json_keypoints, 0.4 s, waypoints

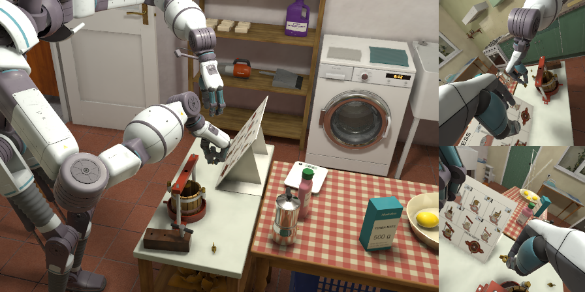R 643 -3 178, -11 13 -98, 99 -1 -11, 0, tips 22 49 153, 25 68 154, 8 54 83. L 603 181 285, 0 0 -100, -57 82 0, 40, tips 21 -28 154, 30 -88 155, 6 -88 155. Base. Camera 816 -1286 1061, -10 84 -54, 99 13 2
{"right": {"points": [656.1, -19.5, 296.5, 632.7, -3.2, 179.5, 652.5, -3.5, 177.2], "thumb": [21.6, 49.3, 152.5], "index": [24.9, 68.1, 154.4], "middle": [8.4, 54.2, 82.8]}, "left": {"points": [602.7, 180.7, 404.8, 585.7, 205.7, 284.9, 619.9, 156.4, 284.8], "thumb": [20.9, -27.8, 153.6], "index": [30.1, -88.1, 154.9], "middle": [5.8, -88.2, 155.2]}, "base": [0.0, 0.0, 0.000]}

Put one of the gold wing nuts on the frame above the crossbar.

{"right": {"points": [599.0, -17.2, 350.5, 575.0, -3.6, 233.3, 594.9, -2.5, 231.1], "thumb": [22.5, 57.0, 150.1], "index": [26.2, 59.4, 151.4], "middle": [8.4, 55.3, 78.9]}, "left": {"points": [602.4, 180.3, 405.5, 585.5, 205.4, 285.6, 619.7, 156.2, 285.4], "thumb": [20.9, -28.0, 153.6], "middle": [5.8, -88.3, 155.1]}}
